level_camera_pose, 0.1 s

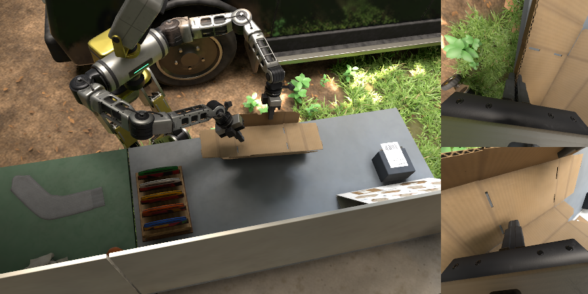R 153 1318 804, 56 83 -10, 83 -55 11, 0. L 285 1317 922, 5 96 -29, 11 -29 -95, 3. Base. Camera 2146, 4 87 50, 100 -5 0
R538830451556583490583445511000 L571829481505596471511471405003 B500500500

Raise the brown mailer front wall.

R527828457560579494579441515000 L572831488505596473517473405000
